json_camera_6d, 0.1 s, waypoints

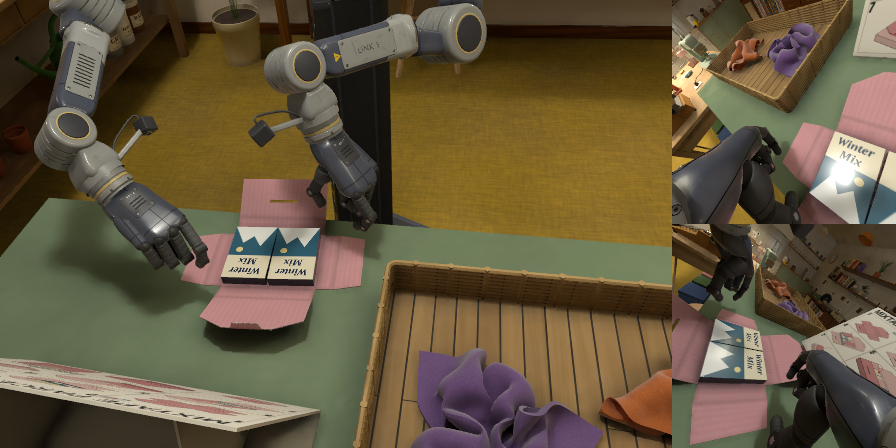R -222 53 843, 26 74 62, 76 24 -60, 35, tips 15 12 111, 16 81 113, 6 43 74, -10 40 66, -22 40 59. L 4 -12 880, -10 66 75, -80 -50 33, 36, tips 15 -12 111, 15 -82 113, 6 -44 74, -10 -40 66, -21 -39 60. Base. Camera 661, -8 -71 -70
{"right": {"position": [-0.222, 0.053, 0.843], "rotation": [0.595, -0.634, 0.495, 0.759, 0.241, -0.605], "gripper": 0.035, "thumb": [0.015, 0.012, 0.111], "index": [0.016, 0.081, 0.113], "middle": [0.006, 0.043, 0.074], "ring": [-0.010, 0.040, 0.066], "little": [-0.022, 0.040, 0.059]}, "left": {"position": [0.004, -0.012, 0.880], "rotation": [-0.593, 0.562, -0.576, -0.799, -0.501, 0.334], "gripper": 0.036, "thumb": [0.015, -0.012, 0.111], "index": [0.015, -0.082, 0.113], "middle": [0.006, -0.044, 0.074], "ring": [-0.010, -0.040, 0.066], "little": [-0.021, -0.039, 0.060]}, "base": [0.000, 0.000, 0.000]}

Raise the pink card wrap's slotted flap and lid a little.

{"right": {"position": [-0.226, 0.052, 0.862], "rotation": [0.490, -0.659, 0.571, 0.819, 0.124, -0.560], "gripper": 0.035, "thumb": [0.015, 0.012, 0.112], "index": [0.016, 0.081, 0.113], "middle": [0.006, 0.044, 0.074], "ring": [-0.010, 0.040, 0.066], "little": [-0.021, 0.039, 0.059]}, "left": {"position": [0.018, 0.007, 0.876], "rotation": [-0.491, 0.622, -0.610, -0.861, -0.455, 0.228], "gripper": 0.035, "thumb": [0.015, -0.013, 0.112], "index": [0.015, -0.082, 0.113], "middle": [0.006, -0.044, 0.074], "ring": [-0.010, -0.040, 0.066], "little": [-0.021, -0.039, 0.060]}, "base": [0.000, 0.000, 0.000]}
